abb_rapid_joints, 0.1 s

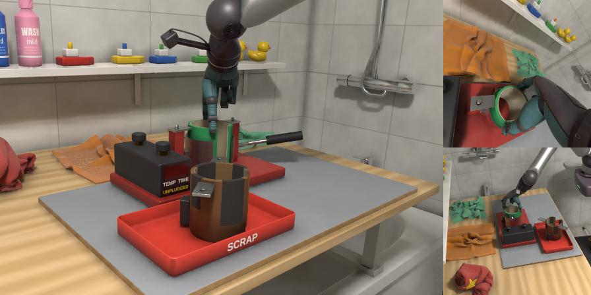R joints -27 46 18 75 -57 60 99, 602 295 143, -1 0 -100, 86 -51 -1, 92, tips 15 -6 124, 23 101 125, 6 101 125, -10 41 61, -21 39 55. Torso joints 684. Camera -112 792 324, 78 -57 -26, -59 -81 4
MoveAbsJ [-27.1,46.3,17.7,74.7,-56.9,60.0,98.7], vmax, fine, tool0;
g_MoveTo 92.4;
Set_thumb [15.5,-6.4,124.0];
Set_index [23.4,100.8,125.5];
Set_middle [6.1,101.3,125.4];
Set_ring [-9.7,41.0,60.8];
Set_little [-21.2,39.3,55.0];
Set_torso [684.3];

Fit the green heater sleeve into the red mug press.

MoveAbsJ [-26.3,43.5,18.8,73.9,-55.5,60.9,94.2], vmax, fine, tool0;
g_MoveTo 72.9;
Set_thumb [15.4,1.9,124.2];
Set_index [23.4,95.1,125.3];
Set_middle [6.5,95.8,125.4];
Set_ring [-9.9,40.4,66.6];
Set_little [-20.8,38.6,59.7];
